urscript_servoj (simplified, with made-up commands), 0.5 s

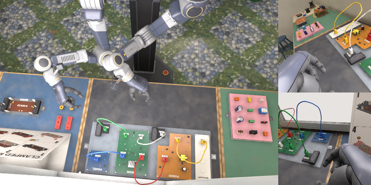R joints -2 26 52 97 36 -109 -20, 457 -269 115, -1 67 -74, 100 1 0, 21, tips 15 22 124, 16 72 125, 7 44 74, -10 41 66, -21 39 59. L joints -81 42 47 86 -80 -109 102, 422 22 120, 31 5 -95, -7 -99 -8, 28, tips 15 -17 124, 15 -77 125, 7 -44 73, -10 -41 64, -22 -40 57. Torso joints 562. Base. Camera 789 63 1092, -38 -5 -92, -9 100 -1
right: servoj([-0.0277, 0.4505, 0.9035, 1.7012, 0.6266, -1.9105, -0.3404])
right: rq_move(200)
right: set_thumb([0.015, 0.022, 0.124])
right: set_index([0.016, 0.072, 0.125])
right: set_middle([0.007, 0.044, 0.074])
right: set_ring([-0.010, 0.041, 0.066])
right: set_little([-0.021, 0.039, 0.059])
left: servoj([-1.4195, 0.7256, 0.8199, 1.4975, -1.3923, -1.9094, 1.7808])
left: rq_move(181)
left: set_thumb([0.015, -0.017, 0.124])
left: set_index([0.015, -0.077, 0.125])
left: set_middle([0.007, -0.044, 0.073])
left: set_ring([-0.010, -0.041, 0.064])
left: set_little([-0.022, -0.040, 0.057])
set_torso([0.562])
set_base([0.000, 0.000, 0.0000])

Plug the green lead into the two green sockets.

right: servoj([-0.0288, 0.4489, 0.9038, 1.7004, 0.6269, -1.9078, -0.3415])
right: set_index([0.016, 0.071, 0.125])
right: set_middle([0.006, 0.043, 0.073])
right: set_little([-0.021, 0.039, 0.060])
left: servoj([-1.4701, 0.7271, 0.8701, 1.5339, -1.4286, -1.9066, 1.7627])
left: set_middle([0.007, -0.044, 0.074])
left: set_ring([-0.010, -0.041, 0.066])
left: set_little([-0.021, -0.039, 0.060])
set_base([0.000, 0.000, 0.0002])
